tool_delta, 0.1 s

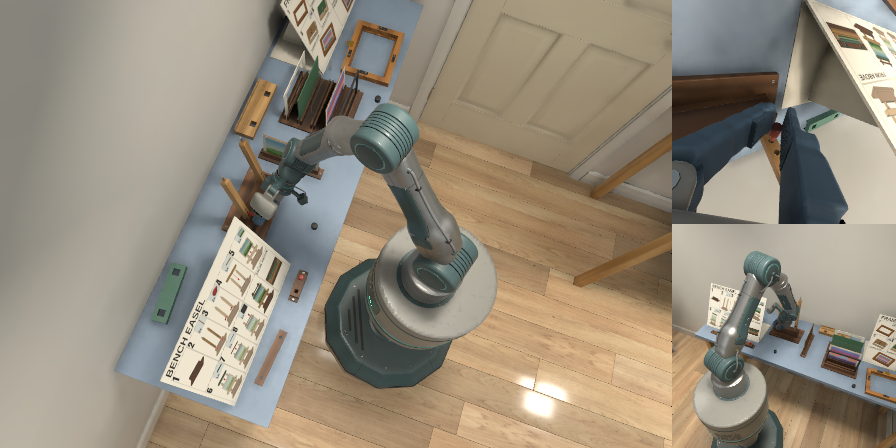R -93 1426 515, -44 79 -43, -37 -59 -72, 12. Base. Camera 1525, 8 94 33, 100 -9 0

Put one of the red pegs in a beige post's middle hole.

R494500503500500500494
